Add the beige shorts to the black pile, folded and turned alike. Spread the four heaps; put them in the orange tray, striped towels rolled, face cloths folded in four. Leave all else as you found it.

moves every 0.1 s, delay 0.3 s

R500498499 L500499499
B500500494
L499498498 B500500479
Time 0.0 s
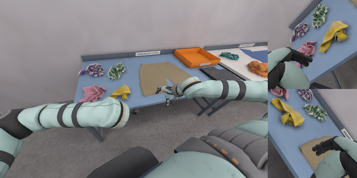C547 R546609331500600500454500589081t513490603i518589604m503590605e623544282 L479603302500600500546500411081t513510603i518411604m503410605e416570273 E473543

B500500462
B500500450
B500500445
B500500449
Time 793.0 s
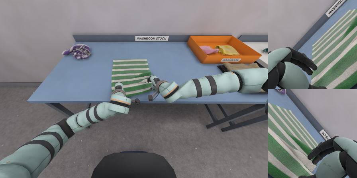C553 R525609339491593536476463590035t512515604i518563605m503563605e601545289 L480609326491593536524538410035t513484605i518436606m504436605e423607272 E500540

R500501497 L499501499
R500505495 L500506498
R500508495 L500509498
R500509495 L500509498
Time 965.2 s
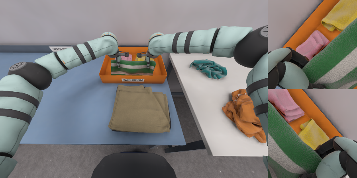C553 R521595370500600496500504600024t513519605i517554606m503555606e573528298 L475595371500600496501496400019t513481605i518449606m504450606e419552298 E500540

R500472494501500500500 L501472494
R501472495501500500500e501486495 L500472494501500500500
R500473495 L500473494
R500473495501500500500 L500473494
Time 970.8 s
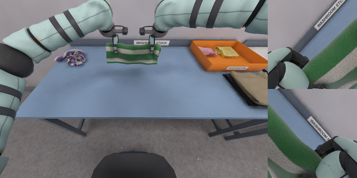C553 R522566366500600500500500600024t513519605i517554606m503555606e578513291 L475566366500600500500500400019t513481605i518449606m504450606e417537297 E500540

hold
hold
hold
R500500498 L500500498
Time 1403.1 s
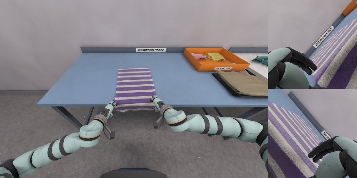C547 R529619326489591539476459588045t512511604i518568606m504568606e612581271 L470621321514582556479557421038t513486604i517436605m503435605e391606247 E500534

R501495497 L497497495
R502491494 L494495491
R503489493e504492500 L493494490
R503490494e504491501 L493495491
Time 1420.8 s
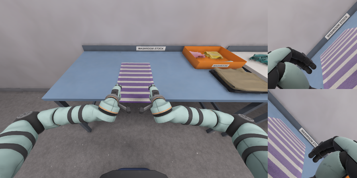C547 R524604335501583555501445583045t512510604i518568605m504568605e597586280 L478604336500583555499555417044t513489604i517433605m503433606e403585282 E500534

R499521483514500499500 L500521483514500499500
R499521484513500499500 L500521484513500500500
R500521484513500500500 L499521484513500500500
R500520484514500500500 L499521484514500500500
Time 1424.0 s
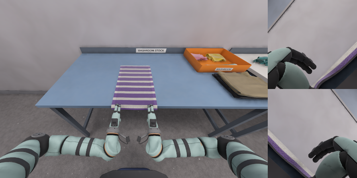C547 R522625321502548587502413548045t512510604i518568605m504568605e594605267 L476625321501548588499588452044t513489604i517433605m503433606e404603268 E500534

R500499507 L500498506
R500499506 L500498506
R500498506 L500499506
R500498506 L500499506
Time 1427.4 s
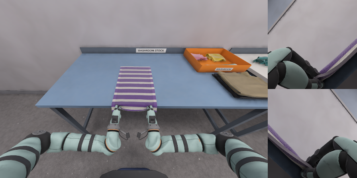C547 R522626326501547588501412547000t513528606i518541605m504540606e593604270 L476625326502547588499588453000t513472605i518458605m503460606e404602270 E500534

hold
L500498499
hold
hold
R501492501494500500500 L500493500493500500500
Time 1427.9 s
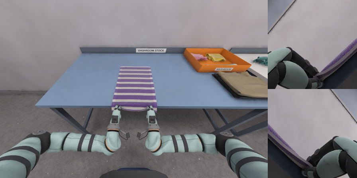C547 R522626326501547588501412547000t513530605i518541605m504538605e593604270 L476625326502547588499588453000t513471605i518457606m504461606e404602270 E500534

R501485502487500500500 L500487501486500500500
R500484501484500500500 L500485501485500500500
R500484501484500500500e504489507 L500485501485500500500e495488507
R499486502486500500500e503489508 L500487503485500500500e497487509
R500489504487500500500e501491507 L501489504486500501500
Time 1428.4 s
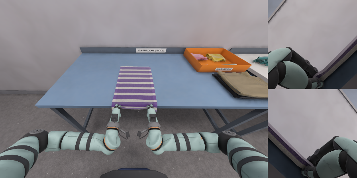C547 R522623326501556583501417556000t513530605i518541605m504538605e595602270 L476623326501556583499583444000t513471605i518457606m504461606e403600271 E500534

R500491505487500500500e501492507 L500491504487500501500
R500490505487500500500e500492507 L500490505488500500500
R500490505487500500500e499492507 L500490505487500500500
R500490504487500500500e498492508 L500491505487500500500
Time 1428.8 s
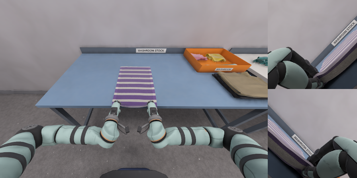C547 R522618327501573568501432573000t513531605i519541605m504538605e596598273 L476618327501573568499568427000t513471605i518458605m504461606e401595274 E500534

R500490505487500500500 L500490505487500500500
R500491506487500501500 L500490505487500500500
R500493506487500501500 L500492507487500501500
R500494507486500500500 L500495508486500501500
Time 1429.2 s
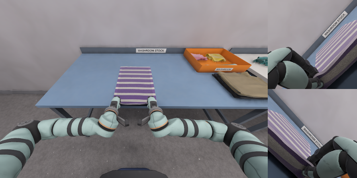C547 R522615329501585552501448585000t513531605i519541605m504538605e596594276 L476615329501585552499552415000t513471605i518458605m504462606e401591277 E500534

R500495509486500500500 L501496508486500500500
R500496509486500500500e495487511 L500496508486500500500e504485511
R501496508486500500500e495487511 L500496509486500500500
R501496509486500500500e494488510 L500496509486500500500
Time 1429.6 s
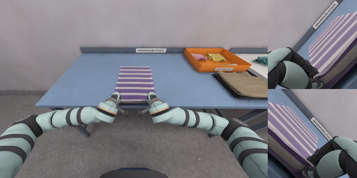C547 R522613332500594534501466594000t512531605i519541605m504538605e594591279 L476613332500594534498534406000t513472605i518459605m504462605e402586281 E500534

R500496509486500500500e493489511 L500496509486500500500t506458475
R500496509486500501500e492489510 L500497509486500501500
R500500509485500501500 L500499509485500501500
R500501510485500500500 L500501510484500500500
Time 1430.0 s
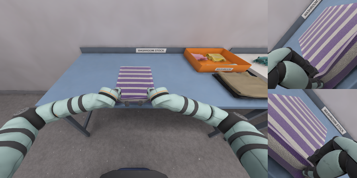C547 R522612336501599512501488599000t512531605i519541605m504538605e592586284 L476612335500599512498512401000t513472605i518459605m504462605e404581285 E500534

R500503510484500500500 L500503510484500500500
R500503510484500500500 L500503510484500500500i497526484
R500503510484500500500 L500503510484500500500
R500503509484500501500 L500503509485500500500
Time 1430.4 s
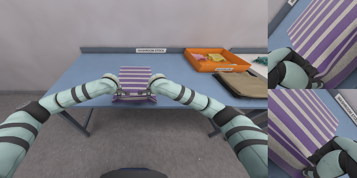C547 R522613340500599489501511599000t512531605i519541605m504538605e588582288 L476613339499599489498489401000t513472605i518459605m504463605e408576289 E500534

R500504507486500501500 L500504507486500500500
R500505506488500500500 L500504506488500500500i496525484
R501504505489500500500 L500505505489500500500
R500505505489500500500 L500505505489500501500
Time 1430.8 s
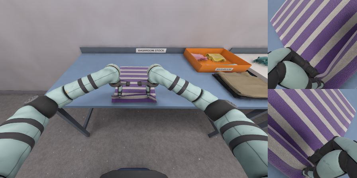C547 R522615343500593464501536593000t512531605i519541605m504538605e581578292 L476615343499593464498464407000t513473606i518460605m504463605e415573293 E500534

R500505506489500500500 L500505506488500501500i496525484
R501505505489500500500 L499505505489500500500t506456474
L499503502494500500500
R500499499499500500500
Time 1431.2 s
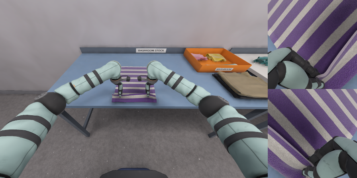C547 R522618346499585447501553585000t512531605i519541605m504538605e574575295 L476617345499585447498447415000t513473606i518460605m504464604e423572296 E500534

hold
hold
hold
hold
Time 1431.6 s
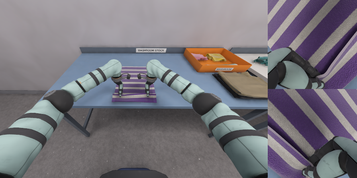C547 R522619347499579438501562579000t512531605i519541605m504538605e569574296 L476619347499579438498438421000t513473606i518461605m504464604e429571297 E500534

R500497500502500500500t505535481i496478487m501490494 L500497500502500500500t505461479i497521488m501507495
R500495501504500500500t502513494i499498498m500508499 L500495501504500500500t501481493i499500499m499490501
R500495501505500500500t501485500i501523501m500525501 L500494501505500500500t500510499i500476502m499473502
R500495501507501500500t500474500i501531500m500535501 L500494501507500500500t499522499i500471501m500464502
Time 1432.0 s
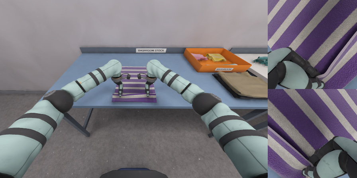C547 R522619347499579439501561579000t512531605i519541605m504538605e569574297 L476619347499579439498439421000t513473606i518461605m504464604e429571297 E500534

R500494501508500500500t501469499i499531498m500529499 L500494501508500500500t500529499i500472499m501470499
R500493501508500500500t500481500i498518499m500515499 L500494501508500500500t500519499i500482498m501484498
R500493501509500500500t500493500i499506500 L499494501509500500500t500507499i500492499m501496498
R500493500509500500500i500500501 L500493501509500499500
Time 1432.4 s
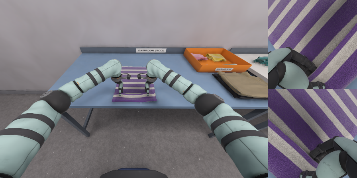C547 R522618349499585447502553585034t513517605i519563606m503565607e571574296 L476618348499584447498447416033t513483605i518439607m503436607e426571297 E500534

R500493500510500500500t500501500 L500492500510500499500m500501500
R501493500511500500500i500499500 L500492499511500500500
R500492499511500500500 L500492499511500500500
R500492498510500500500 L500493499510500500500
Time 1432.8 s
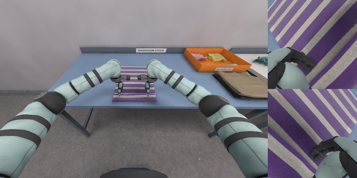C547 R522616350499590457501543590057t513505605i518574606m503573605e575575295 L476616350499590457498457410056t513495604i518427605m504427605e422571296 E500534

R500495498506500500500 L500496498506500500500
L500498499
hold
L500498499
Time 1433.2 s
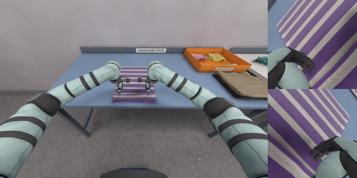C547 R522613351499596474501526596055t513506605i518573606m503573605e580576293 L476613350499596474498474404055t513495604i518427605m504427605e417572294 E500534

R500498498501500500500 L500497498501500500500
R500496496505500500500 L500495495505500500500
R500493493509500500500 L500494493509500499500
R500492492511500499500 L500493492511500499500
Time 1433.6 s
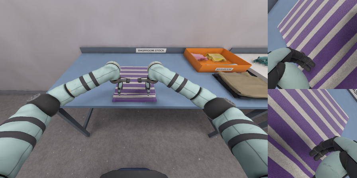C547 R522613351499597474501526597055t513505605i518573606m503573605e580577293 L476613350499597474498474403055t513495604i518427605m504427605e417572294 E500534

R500494492511500499500 L500493492511500500500
R500497489512500500500 L499497489512500500500
R500500485513500500500 L500500485513500500500
R500501483513500500500 L500501483513500500500
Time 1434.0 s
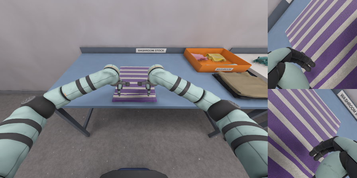C547 R522611349500599488502512599055t513505605i518573606m503573605e584578292 L476611349500599488498488401055t513495604i518427605m504427605e412573292 E500534

R500501484512500500500 L500501484512500500500
R500500490508500500500 L500500490508500500500
hold
hold
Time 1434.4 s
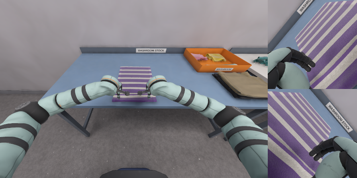C547 R522611344500600508502492600055t513505605i518573606m503573605e589582287 L476611343500600508498508400055t513495604i518427605m504427605e407577288 E500534

hold
R500504498 L501504499
R501510498 L501511498
R501513498 L500513498
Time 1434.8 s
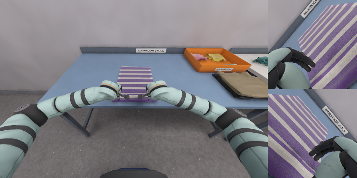C547 R522612342500599512502488599055t513505605i518573606m503573605e591584286 L476612342500599512498512401055t513495604i518427605m504427605e406579287 E500534

R501513499 L500512499
R500509499 L501509499
R500505498 L501506499
R500504499 L500504499
